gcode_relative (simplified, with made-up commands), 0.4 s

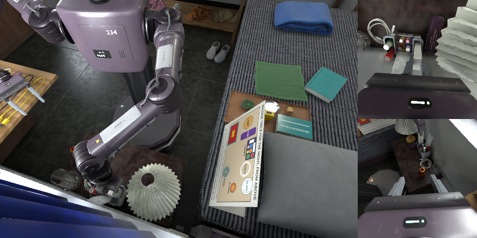R 307 -325 355, 40 58 -71, 82 -57 0, 70. L 580 7 172, 13 -4 -99, 26 96 0, 20. Base. Camera 717 295 973, -51 -3 -86, -4 100 -1

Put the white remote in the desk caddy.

T2 G91 G1 X0.1 Y-0.1 Z-33.3 A0.1 B0.2 C0.0 S32.1
